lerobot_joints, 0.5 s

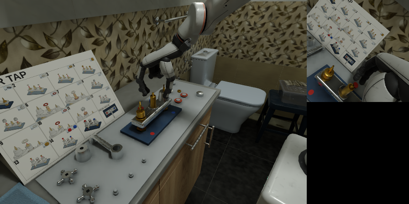R joints -1 5 120 29 26 -56, 607 80 135, 1 2 -100, 93 36 2, 59, tips 21 27 177, 34 107 178, 9 106 177, -14 58 89, -31 56 80. Torso joints 520. Base. Camera 192 515 453, 60 -61 -52, -72 -69 -2
{"j1.pos": -0.9, "j2.pos": 4.9, "j3.pos": 120.4, "j4.pos": 28.9, "j5.pos": 26.1, "j6.pos": -56.0, "grip.pos": 43, "thumb_x.pos": 20.7, "thumb_y.pos": 26.6, "thumb_z.pos": 176.8, "index_x.pos": 34.0, "index_y.pos": 106.6, "index_z.pos": 177.9, "middle_x.pos": 8.5, "middle_y.pos": 106.5, "middle_z.pos": 177.4, "ring_x.pos": -14.3, "ring_y.pos": 57.8, "ring_z.pos": 89.2, "little_x.pos": -30.6, "little_y.pos": 56.3, "little_z.pos": 80.4, "t1.pos": 519.8, "forward.pos": 0.0, "left.pos": 0.0, "turn_left.pos": 0.0}

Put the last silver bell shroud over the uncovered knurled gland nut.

{"j1.pos": -16.9, "j2.pos": 5.9, "j3.pos": 119.4, "j4.pos": -1.5, "j5.pos": 19.5, "j6.pos": -8.8, "grip.pos": 43, "thumb_x.pos": 20.9, "thumb_y.pos": 26.2, "thumb_z.pos": 176.0, "index_x.pos": 34.0, "index_y.pos": 106.8, "index_z.pos": 177.8, "middle_x.pos": 8.5, "middle_y.pos": 106.7, "middle_z.pos": 177.3, "ring_x.pos": -14.3, "ring_y.pos": 57.0, "ring_z.pos": 93.3, "little_x.pos": -30.6, "little_y.pos": 56.2, "little_z.pos": 83.4, "t1.pos": 519.8, "forward.pos": 0.1, "left.pos": 0.0, "turn_left.pos": 0.0}
